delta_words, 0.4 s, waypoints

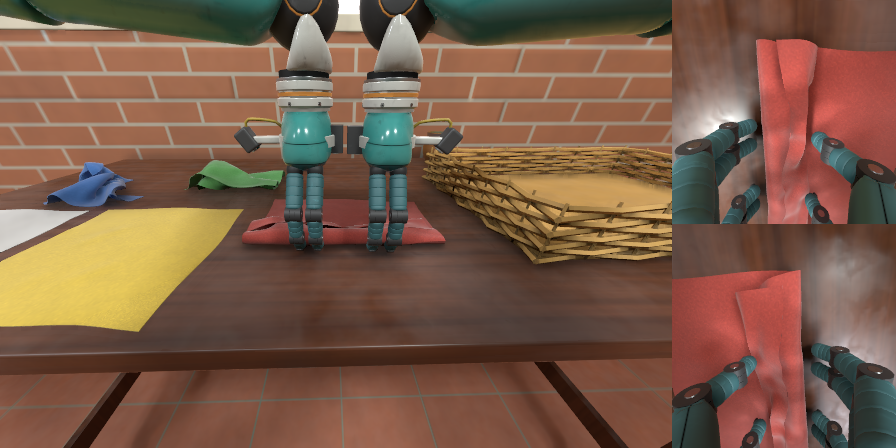R 60 156 279, 1 100 -1, -4 -1 -100, 59, tips 0 -39 146, 12 38 147, -12 38 147. L -33 155 280, 0 100 -1, 5 1 100, 59, tips 0 39 146, 12 -37 147, -12 -37 147. Base. Head 0 29. Camera 177, 0 48 88, 100 0 0

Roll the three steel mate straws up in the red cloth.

R down 2 close 6t500503500i500497500m500497500 L down 2 tipaway 0 close 6t500496500i500503500m500503500 B500500500
